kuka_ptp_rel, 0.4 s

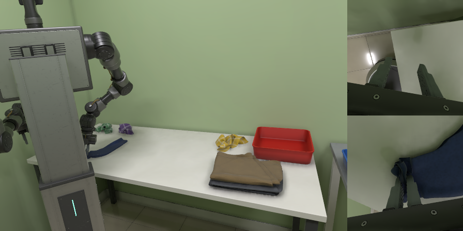R joints 49 24 -114 101 -35 -42 -14, 301 -96 20, 8 23 -97, -30 -92 -25, 8. L joints -1 2 -13 112 -8 -99 42, 426 180 132, 21 -1 -98, 34 -94 8, 50. Torso joints 932. Base. Camera -1159 -72 636, 88 -38 -30, -42 -91 -8

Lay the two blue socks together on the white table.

R: PTP_REL {A1 -0.37, A2 1.37, A3 -0.38, A4 0.62, A5 3.39, A6 0.42, A7 -2.81}
R: GRIP(0.0)
L: PTP_REL {A1 0.01, A2 0.02, A3 -0.06, A4 0.01, A5 0.00, A6 -0.02, A7 0.06}
